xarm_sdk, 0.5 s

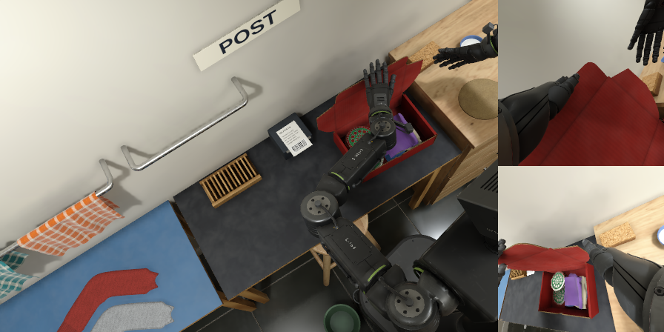R 430 -418 254, 7 94 -34, 73 -28 -62, 25, tips 47 87 62, 23 121 81, 4 128 85, -15 121 82, -34 104 71. L 530 -237 257, 45 -37 -81, -55 60 -58, 27, tips 46 -87 62, 23 -123 78, 3 -130 84, -15 -122 81, -34 -106 68. Base. Camera 138 340 1502, 38 -10 -92, -67 -72 -19
right.set_servo_cartesian([429.9, -417.8, 253.9, -118.5, -44.9, 17.0])
right.set_gripper_position(260)
right.move_thumb(46.6, 87.3, 62.5)
right.move_index(22.8, 120.7, 81.2)
right.move_middle(3.8, 128.4, 85.3)
right.move_ring(-15.3, 121.0, 82.4)
right.move_little(-33.9, 103.8, 71.1)
left.set_servo_cartesian([530.1, -237.3, 257.1, -144.6, 4.2, -134.8])
left.set_gripper_position(281)
left.move_thumb(46.3, -87.1, 62.3)
left.move_index(22.7, -122.6, 78.0)
left.move_middle(2.9, -130.2, 84.2)
left.move_ring(-14.5, -122.1, 81.5)
left.move_little(-34.3, -105.8, 68.2)
base.move(0.0, 0.0, 0.0)

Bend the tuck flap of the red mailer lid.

right.set_servo_cartesian([431.6, -418.8, 252.9, -118.4, -44.8, 16.9])
right.set_gripper_position(263)
right.move_thumb(46.6, 87.0, 62.4)
right.move_index(22.4, 120.0, 82.0)
right.move_middle(3.8, 128.5, 85.2)
right.move_ring(-15.3, 121.2, 82.2)
right.move_little(-34.2, 104.9, 70.3)
left.set_servo_cartesian([534.2, -239.3, 233.5, -145.7, 3.3, -134.9])
left.set_gripper_position(242)
left.move_thumb(46.0, -87.2, 62.5)
left.move_index(23.4, -116.9, 84.7)
left.move_middle(4.3, -127.9, 86.3)
left.move_ring(-14.5, -121.0, 81.6)
left.move_little(-34.4, -104.1, 68.8)
